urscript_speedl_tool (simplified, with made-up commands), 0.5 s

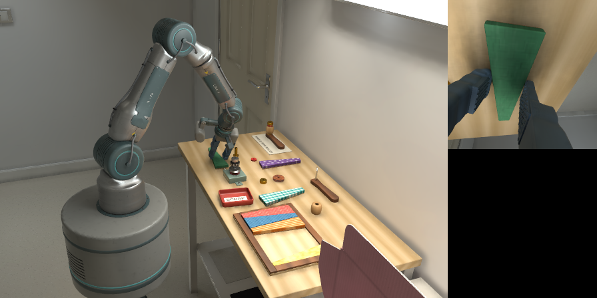R -33 815 1585, -29 90 32, -95 -24 -20, 40. Base. Camera 844, 1 45 90, 100 -1 0

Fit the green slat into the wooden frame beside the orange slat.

speedl(in_tool([0.013, -0.005, -0.168, 0.12, 0.03, 0.07]), a=5)
rq_move(169)
set_base([0.000, 0.000, 0.000])
